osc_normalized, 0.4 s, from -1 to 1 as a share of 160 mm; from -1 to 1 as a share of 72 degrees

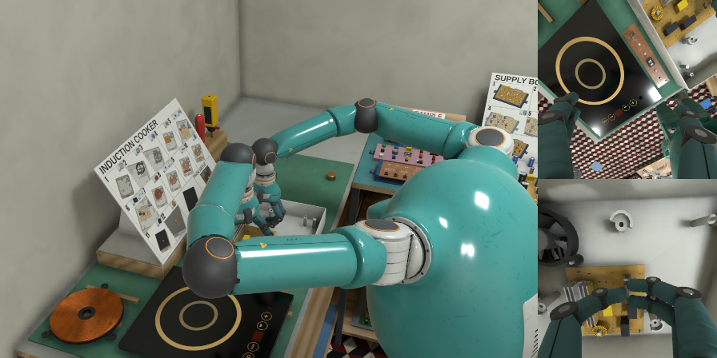R 492 59 59, 0 1 -100, -90 -43 0, 1, tips 0 -10 129, 12 8 131, -12 8 130. L 346 289 198, 0 -1 -100, -26 -96 1, 126, tips 0 75 145, 12 -74 147, -12 -74 147. Base. Camera -299 902 976, 56 -61 -55, -73 -68 1

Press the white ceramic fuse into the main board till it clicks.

[0.000, 0.002, -0.107, -0.002, 0.002, -0.001, 1.00, 0.000, 0.000, 0.000, 0.000, 0.000, 0.000, 0.000, 0.000, 0.000, 0.000, 0.000, 0.000, 0.000, 0.000, 0.000, -1.00, 0.000, 0.000, 0.000, 0.000, 0.000, 0.000, 0.000, 0.000, 0.000, 0.000, 0.000, 0.000]
